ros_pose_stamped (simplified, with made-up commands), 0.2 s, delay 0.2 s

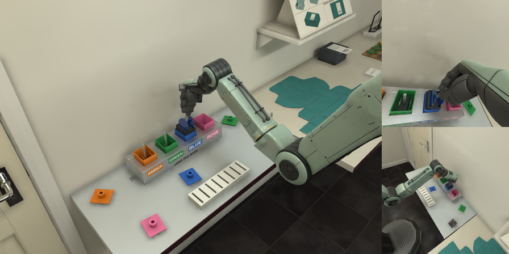R 720 -75 182, 15 13 -98, 86 -50 7, 0, tips 20 48 148, 31 65 150, 8 64 149, -13 49 73. Base. Camera 34 570 843, 57 -54 -62, -71 -70 -4
pose: {position: {x: 0.7195, y: -0.0749, z: 0.1817}, orientation: {x: -0.861, y: -0.499, z: -0.097, w: 0.016}}
gripper: {position: 0.0000}
thumb: {thumb_x: 0.0200, thumb_y: 0.0477, thumb_z: 0.1485}
index: {index_x: 0.0310, index_y: 0.0647, index_z: 0.1498}
middle: {middle_x: 0.0076, middle_y: 0.0636, middle_z: 0.1491}
ring: {ring_x: -0.0134, ring_y: 0.0494, ring_z: 0.0735}
base: {forward: 0.0000, left: 0.0000, turn_left: 0.000}

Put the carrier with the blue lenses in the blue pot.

pose: {position: {x: 0.7215, y: -0.0744, z: 0.1785}, orientation: {x: -0.863, y: -0.499, z: -0.075, w: 0.024}}
thumb: {thumb_x: 0.0198, thumb_y: 0.0495, thumb_z: 0.1478}
index: {index_x: 0.0303, index_y: 0.0640, index_z: 0.1492}
middle: {middle_x: 0.0075, middle_y: 0.0623, middle_z: 0.1486}
ring: {ring_x: -0.0134, ring_y: 0.0494, ring_z: 0.0734}
